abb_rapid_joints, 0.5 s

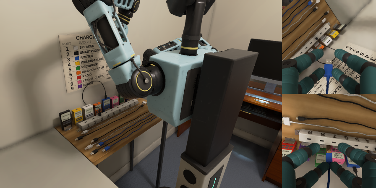R joints 109 40 -110 127 77 -66 -20, 425 -70 164, 33 14 -93, -35 94 2, 27, tips 19 -22 131, 19 22 131, -19 9 131, -19 -8 131. L joints 155 18 -119 98 129 -99 -63, 404 118 417, 19 35 -92, 50 77 40, 17, tips 19 16 131, 19 -17 131, -19 -15 131, -19 12 130. Torso joints 691. Base. Camera -322 557 579, 68 -60 -42, -65 -76 5
T_ROB_R: MoveAbsJ [108.9,39.8,-110.1,126.8,77.1,-65.8,-19.8], vmax, fine, tool0;
T_ROB_R: g_MoveTo 27.4;
T_ROB_R: Set_thumb [18.6,-21.8,130.8];
T_ROB_R: Set_index [18.6,21.8,131.1];
T_ROB_R: Set_middle [-18.6,8.6,130.9];
T_ROB_R: Set_ring [-18.6,-7.6,130.6];
T_ROB_L: MoveAbsJ [155.0,18.2,-118.8,97.5,129.2,-98.6,-63.2], vmax, fine, tool0;
T_ROB_L: g_MoveTo 16.7;
T_ROB_L: Set_thumb [18.6,16.3,131.2];
T_ROB_L: Set_index [18.6,-16.5,131.2];
T_ROB_L: Set_middle [-18.6,-14.8,130.6];
T_ROB_L: Set_ring [-18.6,12.4,130.0];
Set_torso [691.3];
Set_base [0.0,0.0,0.0];

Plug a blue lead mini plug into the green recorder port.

T_ROB_R: MoveAbsJ [107.4,31.8,-108.9,111.3,81.0,-68.3,-17.8], vmax, fine, tool0;
T_ROB_R: g_MoveTo 27.5;
T_ROB_R: Set_thumb [18.6,-21.7,130.9];
T_ROB_R: Set_index [18.6,21.7,131.2];
T_ROB_R: Set_middle [-18.6,-7.4,123.0];
T_ROB_R: Set_ring [-18.6,8.1,122.7];
T_ROB_L: MoveAbsJ [151.7,27.3,-115.2,107.6,124.2,-89.6,-37.4], vmax, fine, tool0;
T_ROB_L: g_MoveTo 16.9;
T_ROB_L: Set_thumb [18.6,16.5,131.2];
T_ROB_L: Set_index [18.6,-16.5,131.5];
T_ROB_L: Set_middle [-19.6,-3.2,126.2];
T_ROB_L: Set_ring [-18.6,-0.9,124.3];
Set_base [0.0,-0.1,0.0];
